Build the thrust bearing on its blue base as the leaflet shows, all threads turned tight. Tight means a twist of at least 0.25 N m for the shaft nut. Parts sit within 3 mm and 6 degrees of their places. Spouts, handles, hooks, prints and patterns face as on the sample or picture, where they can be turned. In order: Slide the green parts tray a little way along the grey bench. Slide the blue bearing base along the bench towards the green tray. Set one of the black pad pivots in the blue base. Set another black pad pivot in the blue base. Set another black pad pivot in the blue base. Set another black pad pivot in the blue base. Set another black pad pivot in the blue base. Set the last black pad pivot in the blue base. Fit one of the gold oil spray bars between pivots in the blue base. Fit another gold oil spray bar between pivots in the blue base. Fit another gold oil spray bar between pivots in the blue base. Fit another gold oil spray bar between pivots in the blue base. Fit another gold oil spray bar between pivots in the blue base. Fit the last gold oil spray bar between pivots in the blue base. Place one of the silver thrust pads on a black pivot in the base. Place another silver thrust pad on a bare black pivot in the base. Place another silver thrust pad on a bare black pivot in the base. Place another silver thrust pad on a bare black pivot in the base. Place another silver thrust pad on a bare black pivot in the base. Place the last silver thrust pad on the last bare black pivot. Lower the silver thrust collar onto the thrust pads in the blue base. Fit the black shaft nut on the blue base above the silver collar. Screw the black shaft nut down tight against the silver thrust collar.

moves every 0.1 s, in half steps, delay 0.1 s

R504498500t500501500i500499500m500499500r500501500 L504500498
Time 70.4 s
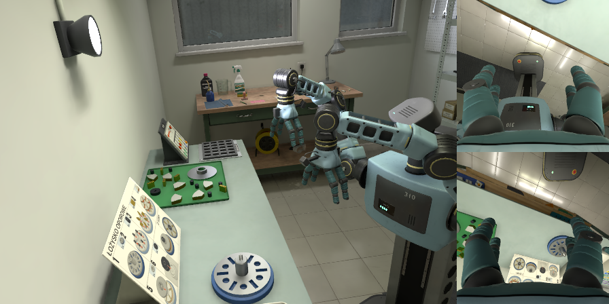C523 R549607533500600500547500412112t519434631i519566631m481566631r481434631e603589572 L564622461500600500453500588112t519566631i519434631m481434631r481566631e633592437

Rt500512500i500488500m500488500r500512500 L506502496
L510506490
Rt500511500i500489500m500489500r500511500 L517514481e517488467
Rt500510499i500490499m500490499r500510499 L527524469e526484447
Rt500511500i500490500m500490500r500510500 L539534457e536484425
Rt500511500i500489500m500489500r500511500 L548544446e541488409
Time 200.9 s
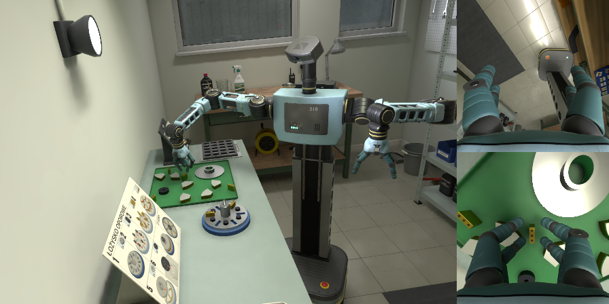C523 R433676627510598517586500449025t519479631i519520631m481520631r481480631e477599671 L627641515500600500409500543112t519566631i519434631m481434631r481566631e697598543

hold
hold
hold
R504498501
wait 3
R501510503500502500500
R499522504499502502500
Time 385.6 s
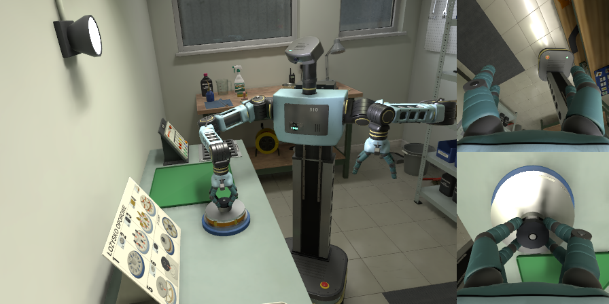C523 R485669527500600501400500506030t520477630i519523630m481525630r481475630e472615602 L627641515500600500409500542112t519566631i519434631m481434631r481566631e697599543

R502498504499630502500i500476490r500525491
R503498502500630500500
R503498502500632500500t499515496
R503498502500632500500
R503498502499630502500
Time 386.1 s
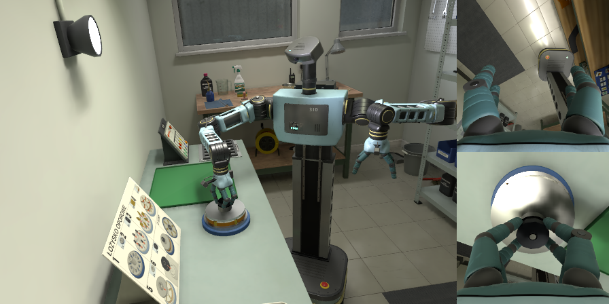C523 R484669527500600501449500586030t520477630i519523630m481525630r481475630e472616602 L627641515500600500409500543112t519566631i519434631m481434631r481566631e697599543

R503498502499630502500
R503498502499630502500t499514495i500477491m500476491r500523491
R504498501500630500500t499513496i500478492m500477492r500523492
R504498501500630500500r500522492
R503498499500630500500i500479492
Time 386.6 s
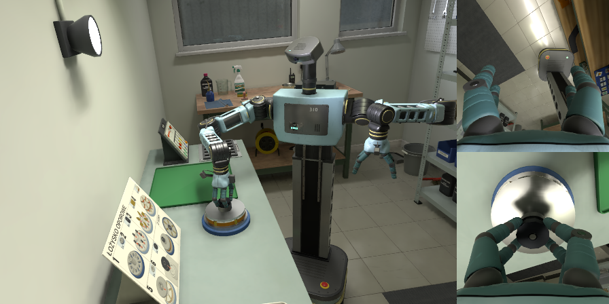C523 R485669527500600500543500590030t520477630i519523631m481525630r481475630e472618603 L627641515500600500409500543112t519566631i519434631m481434631r481566631e697599543

R503498499500632500500e502502497
R503498499500632500500
R503498499500632500500
R503498499500630500500
R503498499500630500500
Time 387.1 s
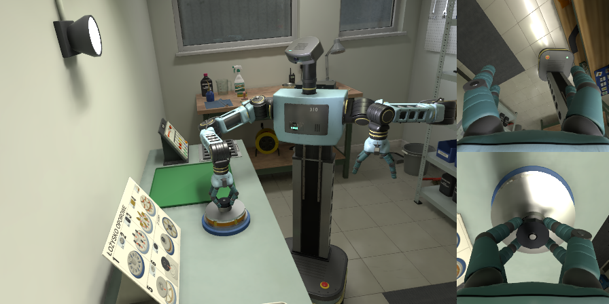C523 R485669527500600500599500514030t520477630i519523631m481525630r481475630e473619602 L627641515500600500409500543112t519566631i519434631m481434631r481566631e697599543

R501498498500630500500
R501498498500630500500
R501498498500630500500
R500498500500624500500
R500498500500588500500
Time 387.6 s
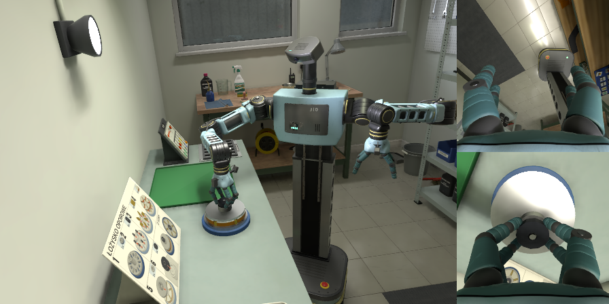C523 R485669527500600500567500426030t520477630i519523631m481525630r481475630e473621602 L627641515500600500409500542112t519566631i519434631m481434631r481566631e697599543

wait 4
Rt499506498i500489497m500488497r500511497
Rt500501500i500501500m500501500r500501500
Rt500498500i500502500m500502500r500498500
R500498500500490500500t500496500i500504500m500504500r500496500
R500498500500454500500t500494500i500507500m500506500r500494500
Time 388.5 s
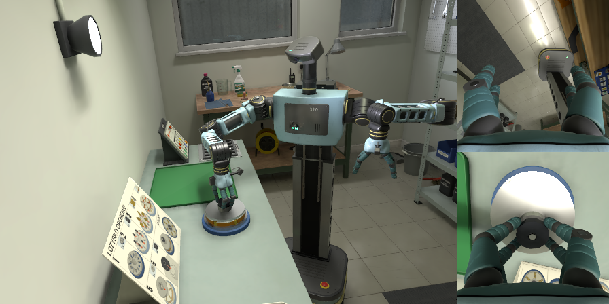C523 R485669527500600500543500410033t520475631i519525631m481527631r481473631e474622602 L627641515500600500409500543112t519566631i519434631m481434631r481566631e697599543

R499498502500412500500t499493500i500508500m500506500r500493500
R501498503498382499500i500506500m500503500r500496500
R501498503498370499500t499498500i500503500r500499500
R502500504500368500500
R501500503500366500500
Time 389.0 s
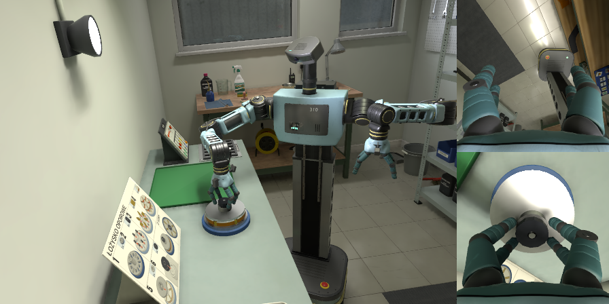C523 R485669527500600500587500451049t519467630i519532631m481532631r481467631e473621602 L627641515500600500409500542112t519566631i519434631m481434631r481566631e697599543

R501498503500366500500
R499498502500366500500
R501498503500368500500
R501498503500368500500
R501500503500368500500
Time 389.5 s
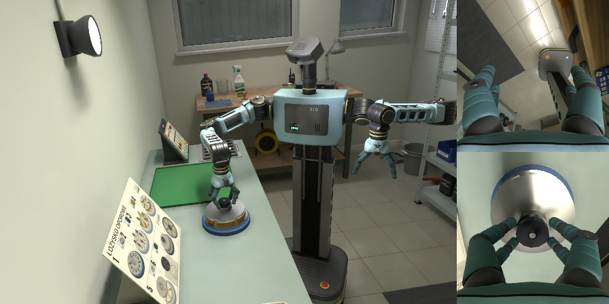C523 R485669527500600500588500547048t519468630i519532631m481532631r481468631e473619602 L627641515500600500409500543112t519566631i519434631m481434631r481566631e697599543

R501500503500366500500
R499500502500368500500
R501498503500368500500
R501498503498368499500
R501498503498366499500
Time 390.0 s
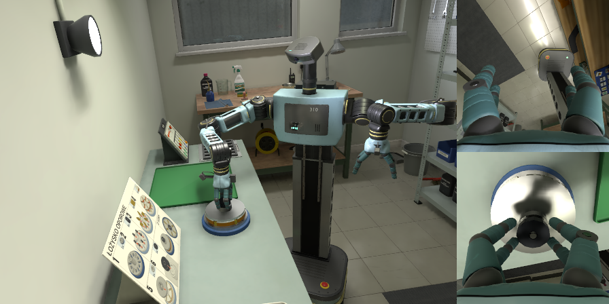C523 R485669527500600501509499600048t519468630i519532631m481532631r481468631e473618602 L627641515500600500409500543112t519566631i519434631m481434631r481566631e697599543

R499500502498366499500
R499500502500366500500
R501498503500368500500
R501498503500368500500
R501498503500368500500
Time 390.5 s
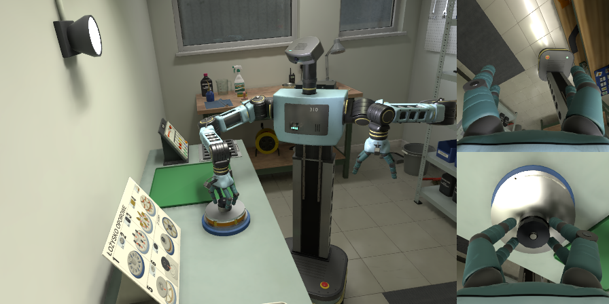C523 R485669527500600500421500561048t519468630i519532631m481532631r481468631e472616602 L627641515500600500409500543112t519566631i519434631m481434631r481566631e697599543

R501500503500366500500
R501500503500366500500
R502498501498368499500
R500498500500368500500
R499498502500368500500
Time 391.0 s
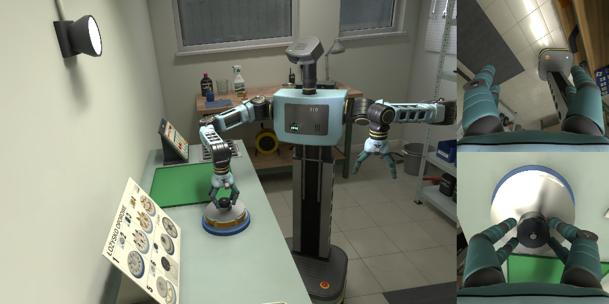C523 R485669527500600500406500467048t519468630i519532631m481532631r481468631e472615602 L627641515500600500409500543112t519566631i519434631m481434631r481566631e697599543

R501500503500366500500
R501498503501374498500
R501498503501412498500
R501498503500454500500
R501500503
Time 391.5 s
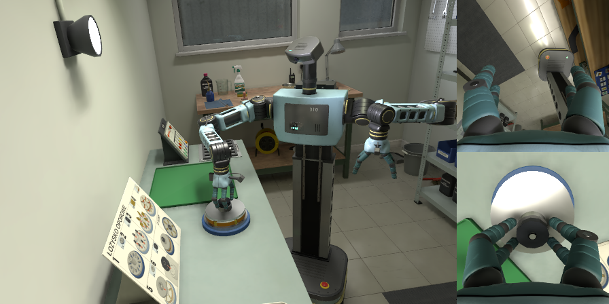C523 R485669527500600500470500405048t519468630i519532631m481532631r481468631e472614602 L627641515500600500409500543112t519566631i519434631m481434631r481566631e697599543

hold
hold
Rt500504500i500495500m500495500r500505500
R501500503500502500500
Rt500505500
R501498503500510500500t500504500i500495500m500496500r500504500
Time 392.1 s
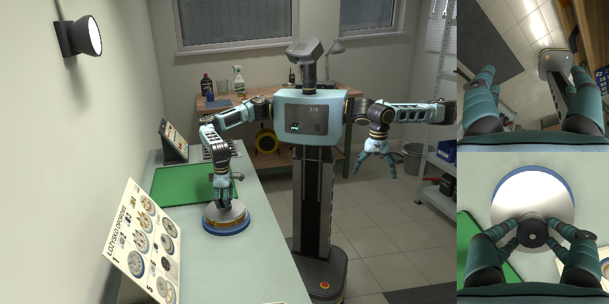C523 R485669527500600500476500403043t519470631i519530631m481529631r481470631e472614602 L627641515500600500409500543112t519566631i519434631m481434631r481566631e697599543

R501498503500546500500t500504500i500495500m500496500r500504500e501494496
R502498501500590500500t500504500m500501500r500499500
R500500500500622500500t500504500i500501500
R499498502500634500500i500494499m500493499r500506499
R499498502500636500500t500513496i500479493m500476493r500523494
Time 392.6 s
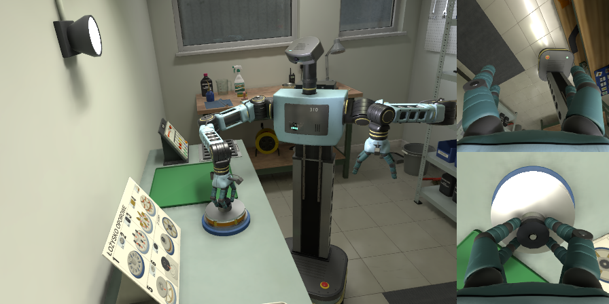C523 R485669527500600500438500421035t519475631i519525631m481529631r481472631e472614602 L627641515500600500409500542112t519566631i519434631m481434631r481566631e697599543

R499500504500636500500t500521492i500465484m500462484r500537485
R499500504499636502500t500524489i500462480m500460480r500539481
R501498506499636502500t500523490
R502498504499636502500t499522491i500464481
R502498504500636500500t499521491
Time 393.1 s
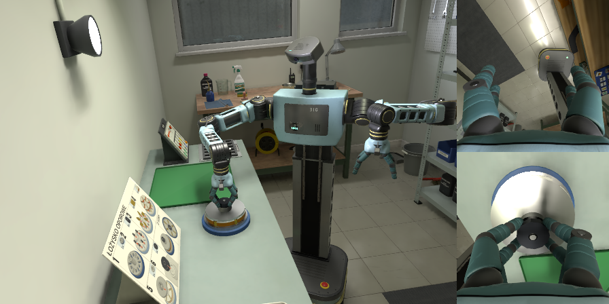C523 R485669526500600501401500511028t519479629i519523630m481525631r481475631e472615602 L627641515500600500409500542112t519566631i519434631m481434631r481566631e697599543

R502498504500636500500m500462481
R502498504499636502500
R504498505499636502500
R505498503499636502500
R505498503499636502500
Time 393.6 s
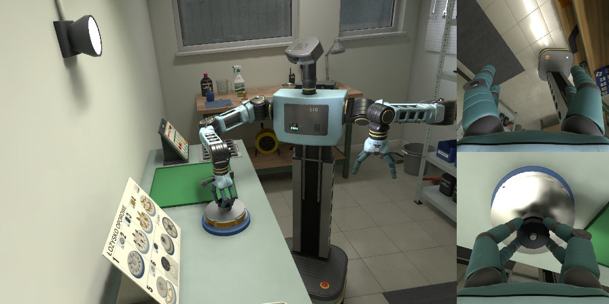C523 R484669527500600501458500591028t519479629i519523630m481525631r481475630e472617602 L627641515500600500409500543112t519566631i519434631m481434631r481566631e697599543

R505498503499634502500
R506498502500634500500
R504498501500636500500
R504498501500636500500e502502497
R506498499501630503500
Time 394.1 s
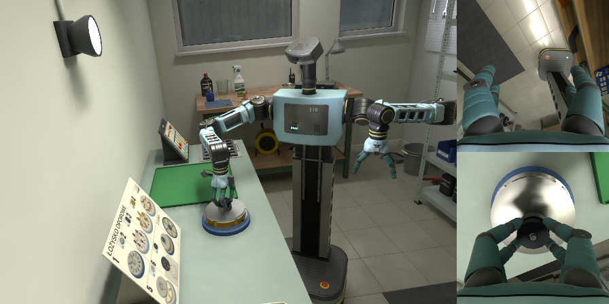C523 R484669527501600500555500583028t519479629i519523630m481525631r481475630e472619603 L627641515500600500410500543112t519566631i519434631m481434631r481566631e697599543

R506498499502606501500
R504498498500578500500
R504498498500556500500
R504498498500548500500
R504498498502546501500
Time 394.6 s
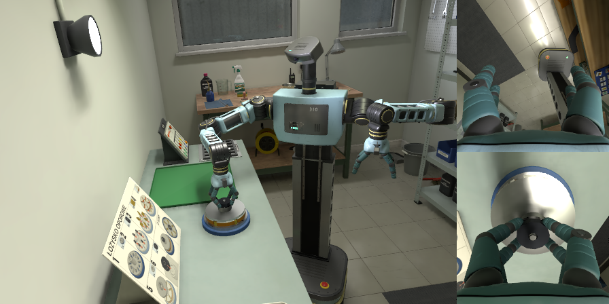C523 R485669527501600500597499524028t519478629i519522630m481525631r481475630e473619603 L627641515500600500410500543112t519566631i519434631m481434631r481566631e697599543

R502498497500546500500
R502498497500546500500
R502498497500546500500
R502498497500546500500
R502498497500544500500
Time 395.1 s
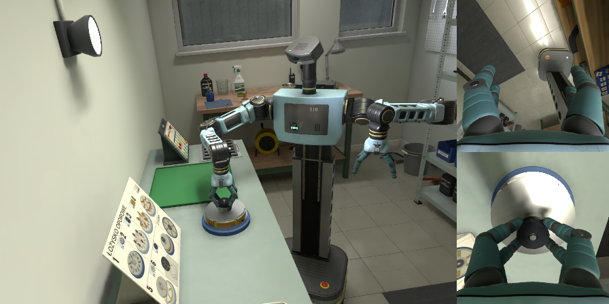C523 R485669527500600500600500490028t519478629i519522630m481525631r481475630e473620602 L627641515500600500409500543112t519566631i519434631m481434631r481566631e697599543

R502498497500536500500
R502498497500528500500
R502498497500522500500
R501498498500518500500
R499498497500518500500
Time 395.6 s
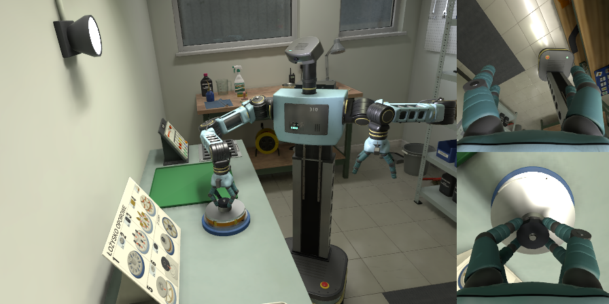C523 R485669527500600500594500467028t519478630i519522630m481525631r481475630e473620602 L627641515500600500409500543112t519566631i519434631m481434631r481566631e697598543

R502500501500498500500
hold
Rt500521492i500465482m500462480
hold
hold
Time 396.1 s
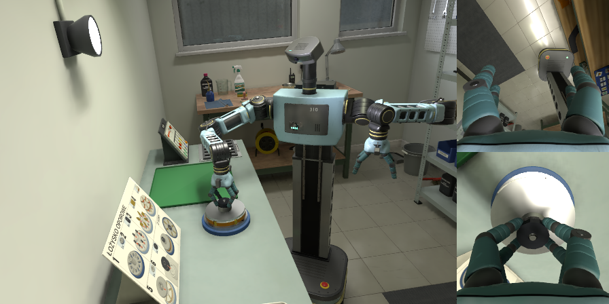C523 R485669527500600500594500466027t519478629i519522630m481525630r481475631e473620603 L627641515500600500409500542112t519566631i519434631m481434631r481566631e697599543

R500500500500510500500
R500500500500518500500
R500500500500518500500
hold
hold
hold
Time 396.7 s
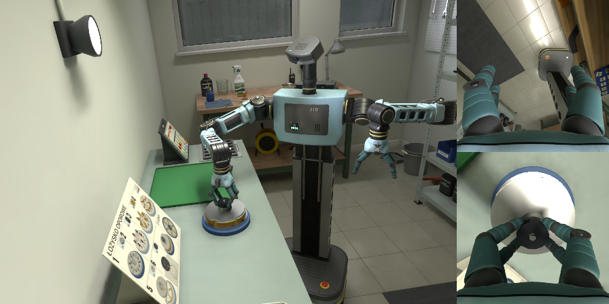C523 R485669527500600500591500460027t519478630i519522630m481525630r481475631e473621603 L627641515500600500409500542112t519566631i519434631m481434631r481566631e697599543

Rt499516494i501473488m501470487r501530487
Rt500506498i500490497m500489497r500511497
Rt500499500i500501500m500501500r500499500
Rt500497500i500503500m500503500r500497500
Rt500496500i500505500m500505500r500496500
R500500500t500489501i500513500m500510500r500491500
Rt500488501i500513500r500491500
R501498503t499492501i500510500m500505500r500495500
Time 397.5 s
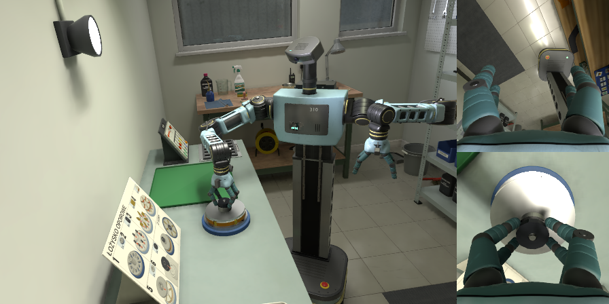C523 R485669527500600500591500458039t519472630i519527631m481530631r481470631e473621603 L627641515500600500409500543112t519566631i519434631m481434631r481566631e697599543

Ri500503500
hold
Rt500501500
hold
R501498503
R501492503
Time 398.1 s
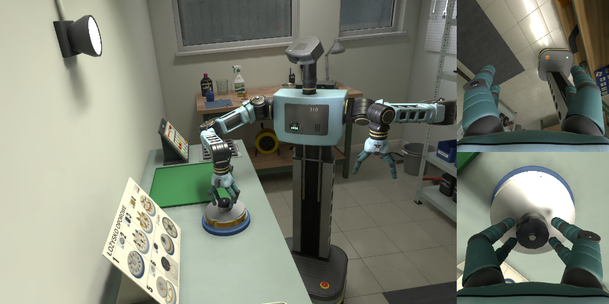C523 R485669527500600500591500458055t518465631i519536631m481535631r481464631e473621603 L627641515500600500409500542112t519566631i519434631m481434631r481566631e697599543

R501484503
R501472503
R501458503
R501442503
R499430502
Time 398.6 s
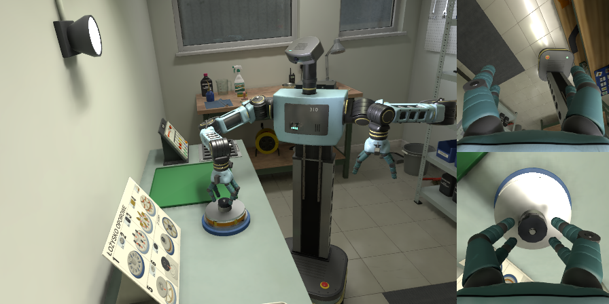C523 R485664527500600500591500458055t518465631i519536631m481535631r481464631e473619602 L627641515500600500409500543112t519566631i519434631m481434631r481566631e697599543

R499416502
R501410503e499458487
R502420501e499450487
R501440503e498454492
R499462502e500466493
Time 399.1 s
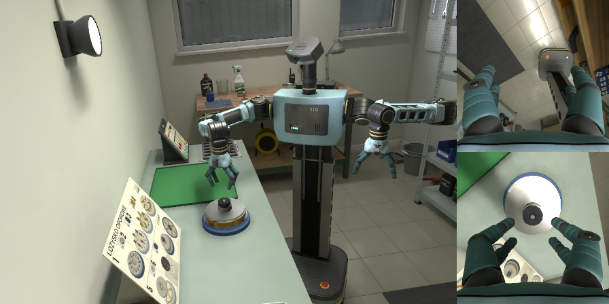C523 R485647527500600500591500458055t518465631i519536631m481535631r481464631e472612601 L627641515500600500409500543112t519566631i519434631m481434631r481566631e697599543

R499478502e499474497
R499488502e500488500
Re500494500
R501498503
hold
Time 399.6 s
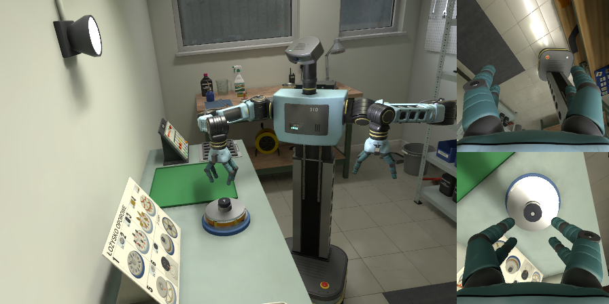C523 R485643527500600500591500458055t519465631i519536631m481535631r481464631e472607600 L627641515500600500409500543112t519566631i519434631m481434631r481566631e697599543

hold
hold
hold
hold
hold
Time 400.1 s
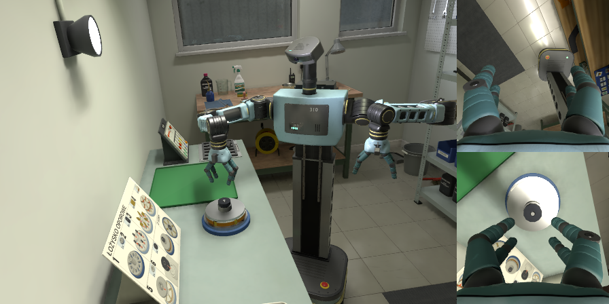C523 R485643527500600500591500458055t518465631i519536631m481535631r481464631e472606600 L627641515500600500409500543112t519566631i519434631m481434631r481566631e697599543

hold
hold
hold
hold
hold
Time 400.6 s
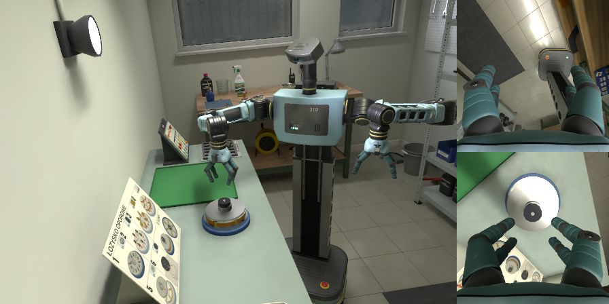C523 R485643527500600500591500458055t519465631i519536631m481535631r481464631e472606600 L627641515500600500409500543112t519566631i519434631m481434631r481566631e697599543

done
